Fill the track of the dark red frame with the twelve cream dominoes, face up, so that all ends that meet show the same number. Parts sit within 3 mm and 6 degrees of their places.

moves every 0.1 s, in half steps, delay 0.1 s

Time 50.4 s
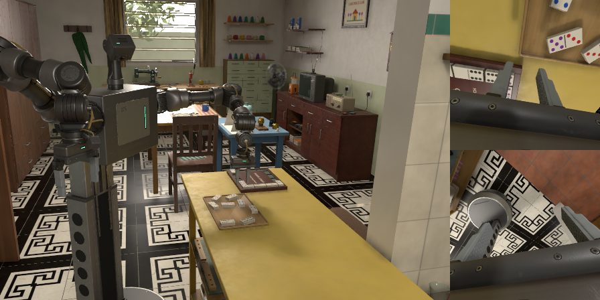C516 R401601501500600500458500409110e344516523 L523669691500600500402500482038e509571746

L489514384500506500500
L491522394500506500500
L495524414
L498522442498504498500
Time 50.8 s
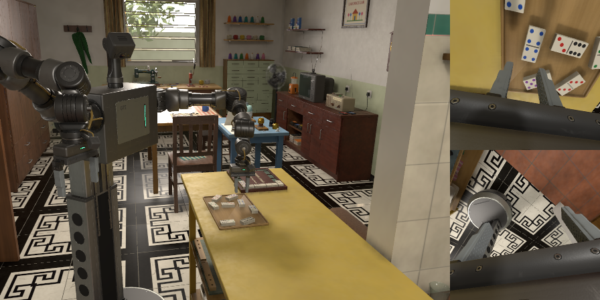C516 R401601501500600500458500409110e344516522 L521671668500600501401500487038e515573723

L497514472
hold
L500498502500500500500
hold
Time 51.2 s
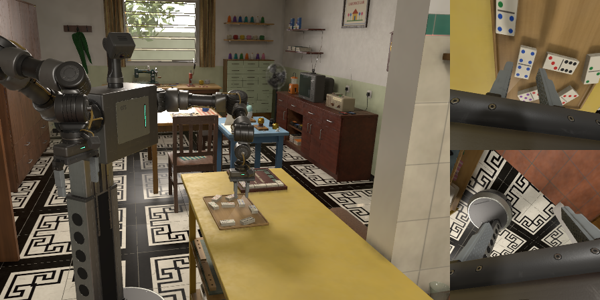C516 R401601501500600500458500409110e344516522 L521674663500600500401500488038e515576716

hold
L500518500
L500532500
L500534502
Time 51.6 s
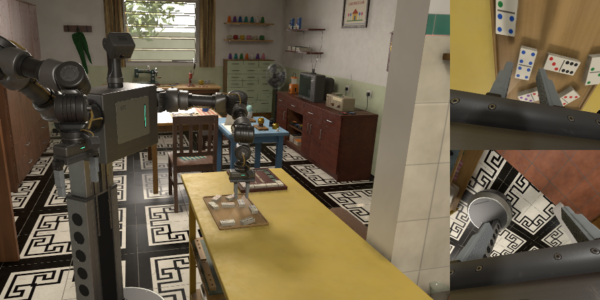C516 R401601501500600500458500409110e344516522 L521676663500600500401500488038e515576716

L500524500
L500516500
L500510500
hold
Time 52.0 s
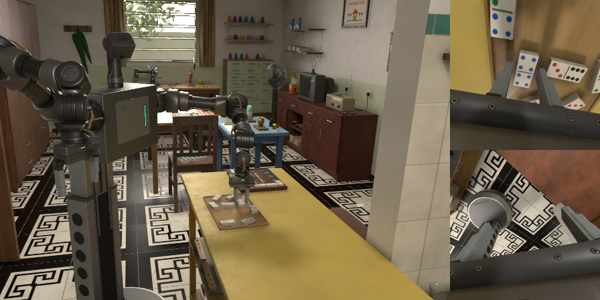C516 R401601501500600500458500409110e344516522 L521681663500600500401500488038e515580715

hold
L500500502500500500462
hold
hold
hold
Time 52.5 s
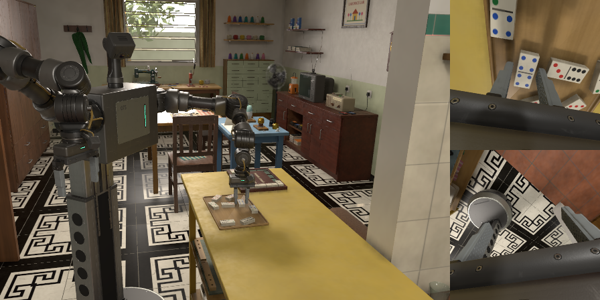C516 R401601501500600500458500409110e344516522 L521681663500600500401500488031e515580715

hold
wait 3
L500480500
L498462502
L500452518
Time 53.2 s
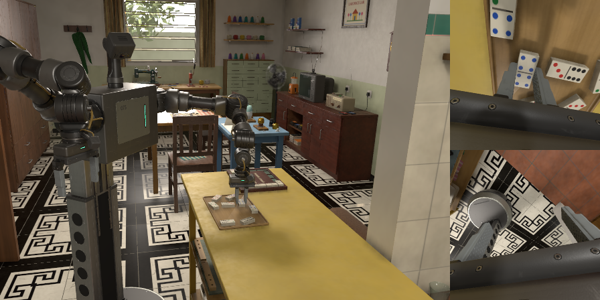C516 R401601501500600500458500409110e344516522 L521680663500600500401500488026e515580715

L498454540500498500500
L500460574500496500500
L501470600500496502500
L501482619500496502500
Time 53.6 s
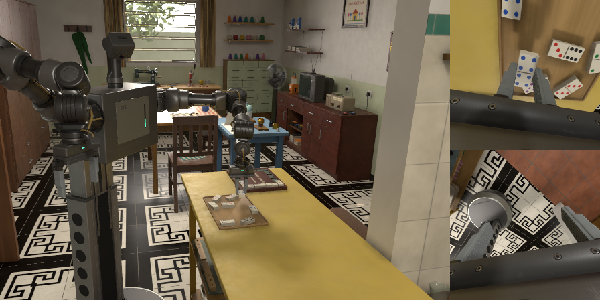C516 R401601501500600500458500409110e344516522 L521671671501600500401501487026e515573724

L499492625500494500500
L499500623500494500500
L499502623500494500500e453494608
L501500625500494500500e447494604
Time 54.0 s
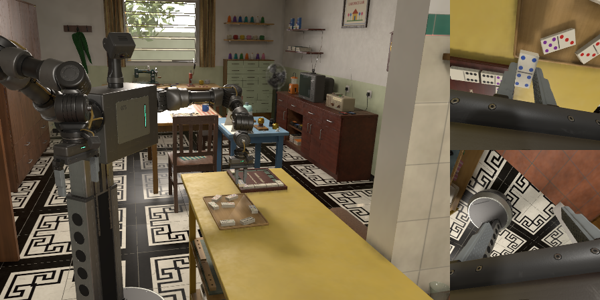C516 R401601501500600500458500409110e344516522 L521668695500600500401500483026e508572748

L501500625e442498597
L501508621500496500500
L498520613502494500500
L499522587
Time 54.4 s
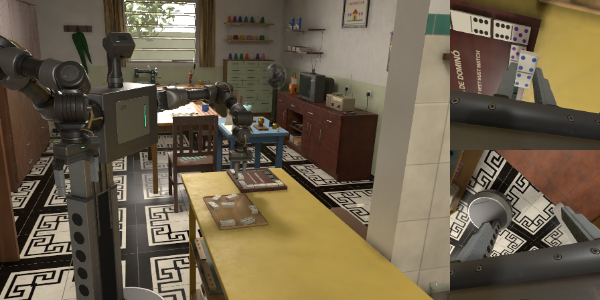C516 R401601501500600500458500409110e344515522 L522669721500600499402500480026e497572769

L500520558
L501514528
hold
L500500500500498500500
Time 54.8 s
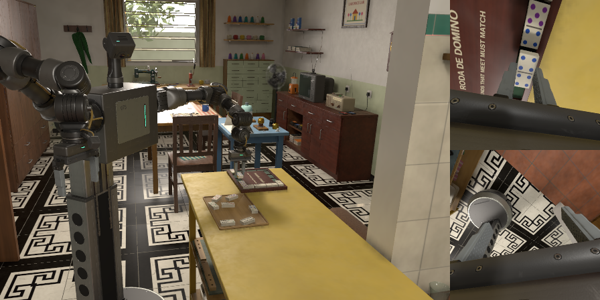C516 R401601501500600500458500409110e344516522 L522673734500600500402500478026e490574776

L500498500
Re501506506 L500500500e496510502
L500512500e500512500
L500524502
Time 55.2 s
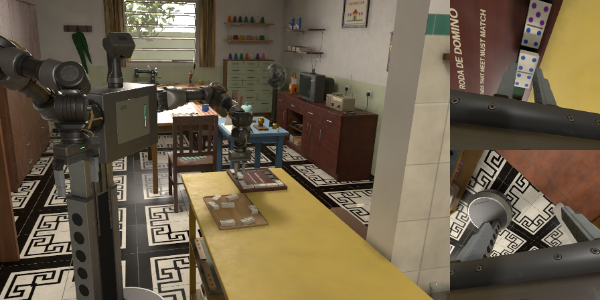C516 R401601501500600500458500409110e344516522 L522673734500600500403500477026e490574777

L502524500
L500522500
L500514500
L500508500
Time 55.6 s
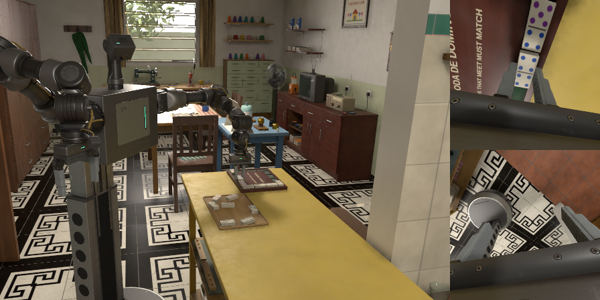C516 R401601501500600500458500409110e344516523 L522678734500600500403500477026e491577776

L500504500
hold
hold
hold
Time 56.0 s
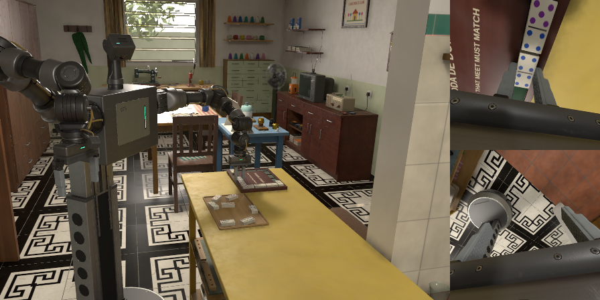C516 R401601501500600500458500409110e344516523 L522679734500600500403500477026e491577776

L500500500500500500512
hold
hold
hold
L500488500
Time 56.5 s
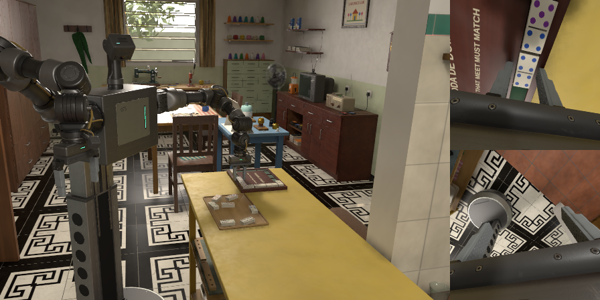C516 R401601501500600500458500409110e344516523 L522679734500600500403500477038e491577776

L500470500
L501456488
L503454470
L508462441500502500500
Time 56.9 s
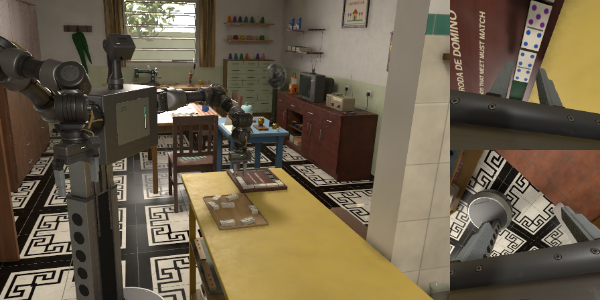C516 R401601501500600500458500409110e344516523 L522673733500600500403500477038e490575776

L514476408
L518488383
L518496373500502502500e567492398
L518498371e563492391
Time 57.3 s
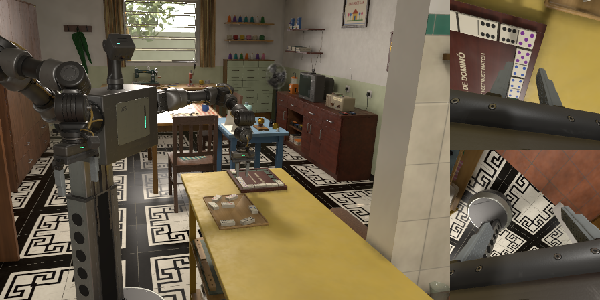C516 R401601501500600500458500409110e344516523 L525669714500600500402500478038e499573765

L518498371500502500500e556494387
L516500371
L516500371500502498500
L518502371
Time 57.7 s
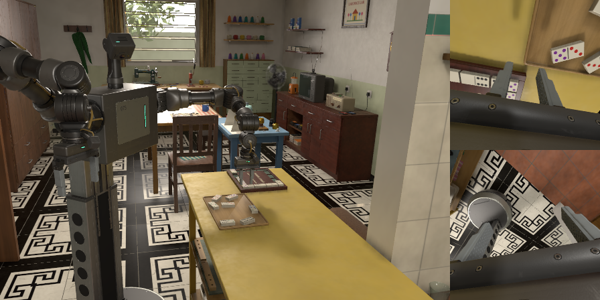C516 R401601501500600500458500409110e344516522 L528669687500600500402500479038e511572742

L520500371500502500500
L519508375
L517516377498502500500
L513524396
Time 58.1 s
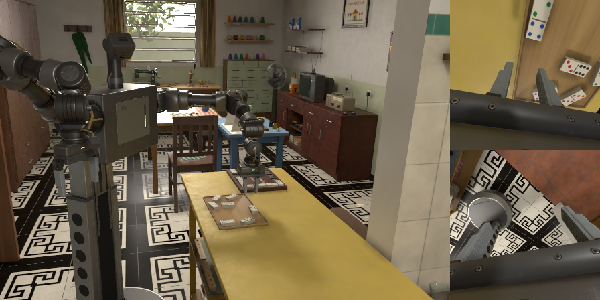C516 R401601501500600500458500409110e344516522 L532670661499600501402499480038e515574716

L512522422500502498500
L507518455
L504508483
hold
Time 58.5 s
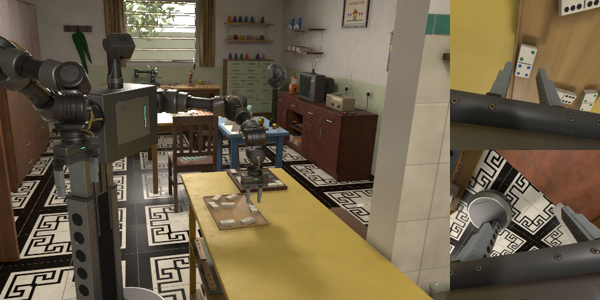C516 R401601501500600500458500409110e344516522 L534674646500600501402500481038e514578698

hold
hold
hold
L500516498
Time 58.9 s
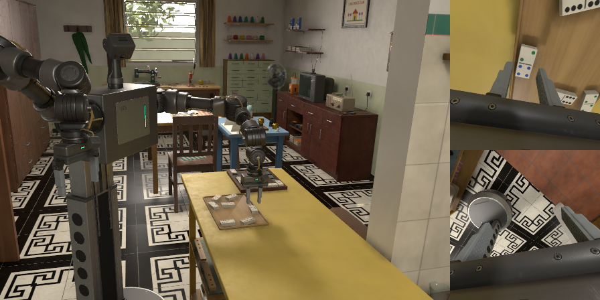C516 R401601501500600500458500409110e344516522 L534674647500600500402500481038e514579698

L498532500
L498536500
L500526500
L500516500
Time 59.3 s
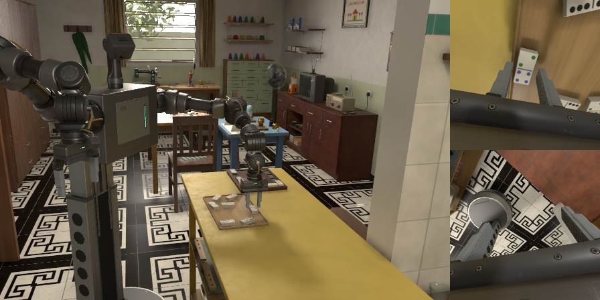C516 R401601501500600500458500409110e344516522 L533679646500600500402500481038e514582697

L500508500
L500502500
hold
L500500502500500500462
hold
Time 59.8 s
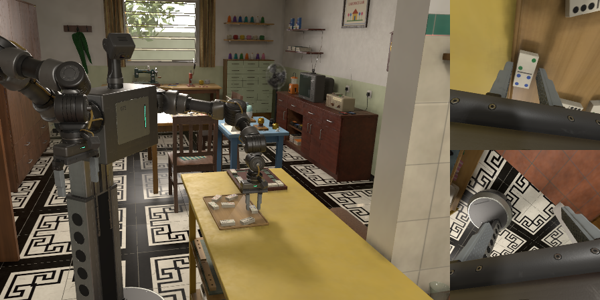C516 R401601501500600500458500409110e344516522 L533681646500600500402500481038e513583696

hold
hold
hold
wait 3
L500480500
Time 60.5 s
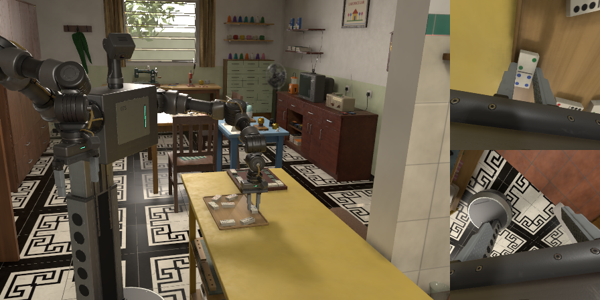C516 R401601501500600500458500409110e344516522 L533681647500600500402500481026e513583697

L498460502500498500500
L498450514498486500500
L494456535500470500500
L491462563500446500500e508476572
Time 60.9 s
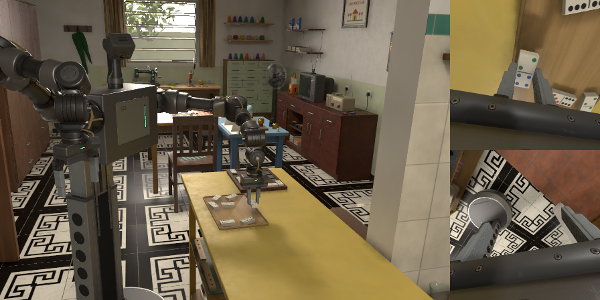C516 R401601501500600500458500409110e344516522 L533674648500600500403500475026e514580699

L487470586500426500500e506474590
L485482600500414502500e501478599
L485492602500408502500e495492599
L483500604500406502500e489506604
